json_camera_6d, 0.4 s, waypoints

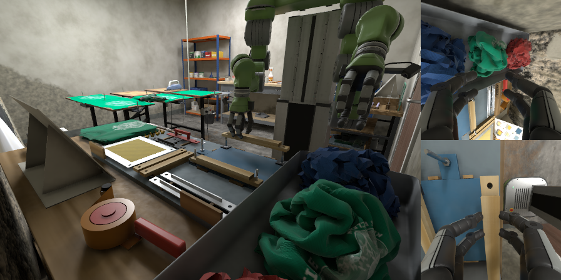R 120 -26 827, 1 94 33, 66 -26 71, 23, tips 18 -19 146, 18 20 146, -18 21 146, -18 -19 145. L 306 -52 446, -41 89 -21, -51 -41 -76, 49, tips 18 33 146, 18 -32 146, -18 -32 146, -18 33 146. Base. Camera 356, -1 -94 -33
{"right": {"position": [0.120, -0.026, 0.827], "rotation": [-0.753, -0.215, 0.622, 0.658, -0.257, 0.708], "gripper": 0.023, "thumb": [0.018, -0.019, 0.146], "index": [0.018, 0.020, 0.146], "middle": [-0.018, 0.021, 0.146], "ring": [-0.018, -0.019, 0.145]}, "left": {"position": [0.306, -0.052, 0.446], "rotation": [0.758, 0.209, -0.618, -0.505, -0.411, -0.759], "gripper": 0.049, "thumb": [0.018, 0.033, 0.146], "index": [0.018, -0.032, 0.146], "middle": [-0.018, -0.032, 0.146], "ring": [-0.018, 0.033, 0.146]}, "base": [0.000, 0.000, 0.000]}

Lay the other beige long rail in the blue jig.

{"right": {"position": [0.119, -0.020, 0.829], "rotation": [-0.753, -0.214, 0.623, 0.658, -0.256, 0.708], "gripper": 0.009, "thumb": [0.018, 0.005, 0.135], "index": [0.019, -0.016, 0.126], "middle": [-0.017, -0.014, 0.129], "ring": [-0.017, 0.014, 0.128]}, "left": {"position": [0.306, -0.052, 0.446], "rotation": [0.758, 0.208, -0.618, -0.505, -0.411, -0.759], "gripper": 0.049, "thumb": [0.018, 0.033, 0.147], "index": [0.018, -0.033, 0.146], "middle": [-0.018, -0.033, 0.146], "ring": [-0.018, 0.033, 0.146]}, "base": [0.000, 0.000, 0.000]}
